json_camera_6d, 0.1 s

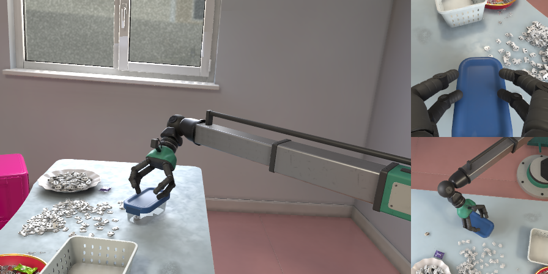R -175 162 1157, -34 81 -48, -91 -17 36, 58, tips 18 -38 141, 18 37 140, -18 36 142, -18 -35 141. Camera 553, 8 -96 -26
{"arm": {"position": [-0.175, 0.162, 1.157], "rotation": [-0.213, -0.561, -0.800, -0.915, -0.173, 0.365], "gripper": 0.058, "thumb": [0.018, -0.038, 0.141], "index": [0.018, 0.037, 0.140], "middle": [-0.018, 0.036, 0.142], "ring": [-0.018, -0.035, 0.141]}}

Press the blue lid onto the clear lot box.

{"arm": {"position": [-0.175, 0.165, 1.157], "rotation": [-0.221, -0.544, -0.809, -0.915, -0.171, 0.365], "gripper": 0.063, "thumb": [0.018, -0.039, 0.141], "index": [0.018, 0.040, 0.141], "middle": [-0.018, 0.040, 0.141], "ring": [-0.018, -0.040, 0.140]}}
